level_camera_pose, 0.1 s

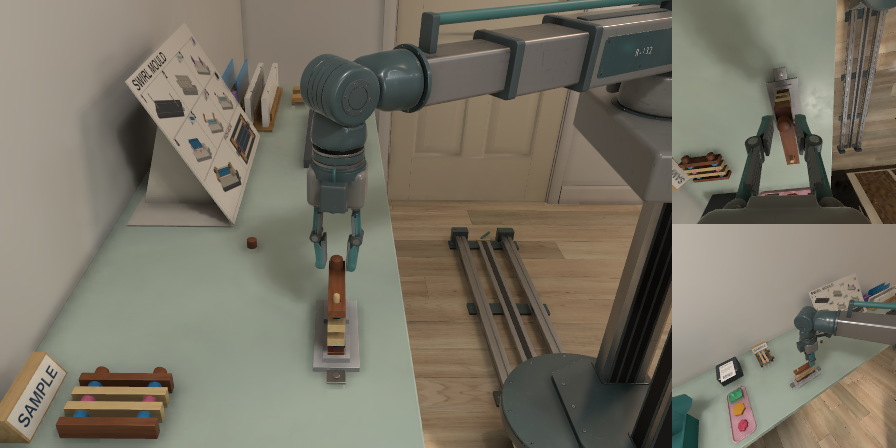R 5 445 680, 0 100 0, 99 0 -14, 28. Camera 554, 0 50 86, 100 -1 0
R501611420500600500599500486028

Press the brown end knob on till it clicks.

R501608420500600500599500486000
